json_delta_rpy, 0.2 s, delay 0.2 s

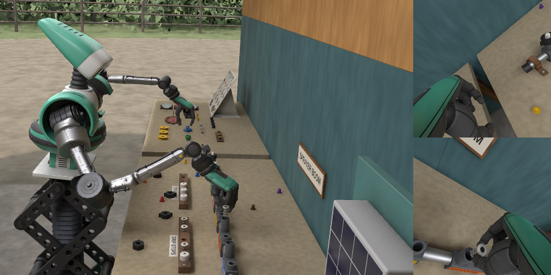R 572 -425 980, 5 -4 -100, 96 -28 6, 4, tips 14 32 124, 16 57 125, 6 45 63, -10 43 56, -22 41 51. L 448 447 1030, 1 0 -100, -100 1 -1, 23, tips 15 -20 124, 15 -73 125, 7 -43 74, -10 -40 66, -21 -39 60. Base. Camera 408 -1854 1632, 6 96 -28, 100 -5 4

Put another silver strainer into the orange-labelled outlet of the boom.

{"right": {"position": {"x": 0.2, "y": -0.2, "z": -4.6}, "grip": 0.00}}
